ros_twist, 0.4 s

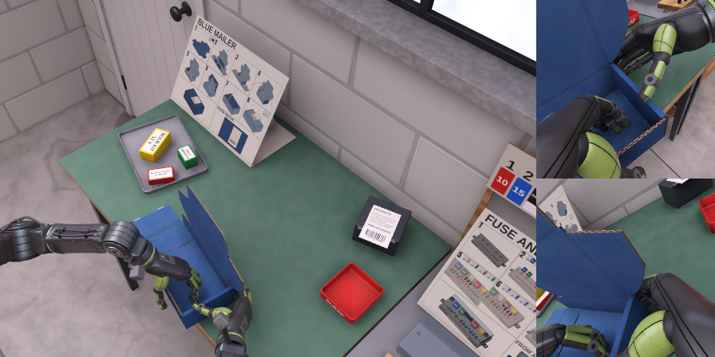R 513 -57 917, -1 92 -39, 98 -6 -16, 93, tips 19 -8 124, 21 100 125, 4 99 125, -13 100 122, -28 99 105. L 442 7 887, -26 -30 -92, -91 40 13, 54, tips 15 -13 124, 22 -82 126, 4 -81 125, -18 -98 122, -28 -84 110. Base. Camera 236 -542 2012, 43 47 -77, 74 -67 0

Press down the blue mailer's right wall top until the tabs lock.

right_twist: {linear: {x: 0.000, y: 0.000, z: 0.000}, angular: {x: 0.00, y: 0.00, z: 0.00}}
right_gripper: {position: 0.078}
right_thumb: {thumb_x: -0.003, thumb_y: 0.005, thumb_z: 0.000}
right_index: {index_x: 0.000, index_y: 0.000, index_z: 0.000}
right_middle: {middle_x: 0.000, middle_y: 0.000, middle_z: 0.000}
right_ring: {ring_x: 0.000, ring_y: 0.000, ring_z: 0.000}
right_little: {little_x: 0.000, little_y: 0.000, little_z: 0.000}
left_twist: {linear: {x: 0.007, y: 0.062, z: 0.002}, angular: {x: 0.05, y: -0.19, z: -0.29}}
left_gripper: {position: 0.065}
left_thumb: {thumb_x: 0.000, thumb_y: 0.011, thumb_z: 0.000}
left_index: {index_x: 0.000, index_y: -0.011, index_z: 0.000}
left_middle: {middle_x: 0.000, middle_y: -0.014, middle_z: 0.000}
left_ring: {ring_x: 0.015, ring_y: 0.027, ring_z: -0.002}
left_little: {little_x: 0.001, little_y: -0.013, little_z: -0.003}
cmd_vel: {linear: {x: 0.000, y: 0.000}, angular: {z: 0.000}}
